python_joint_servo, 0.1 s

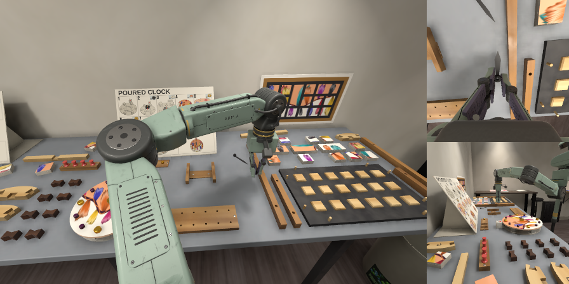R joints -33 110 84 99 -110 -93 -64, 700 -161 941, 0 0 -100, -4 -100 0, 11. Torso joints 614. Base. Camera 245 -2 1363, 83 -2 -55, -2 -100 0
arm.servo_j([-0.580, 1.917, 1.466, 1.720, -1.926, -1.618, -1.122])
arm.gripper.move(0.011)
torso.move(0.614)
base.move(0.000, 0.000, 0.000)

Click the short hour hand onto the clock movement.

arm.servo_j([-0.648, 1.955, 1.402, 1.718, -1.978, -1.673, -1.084])
arm.gripper.move(0.000)
